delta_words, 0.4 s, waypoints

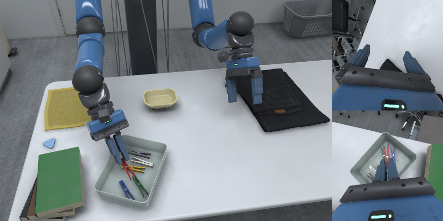R -117 600 436, 36 77 -52, -83 0 -56, 10. L 241 553 621, 9 80 -59, -47 56 68, 94. Camera 692, 0 70 72, 100 0 0

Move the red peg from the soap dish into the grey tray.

R left 1 down 8 near 2 tipaway 0 close 10 L right 0
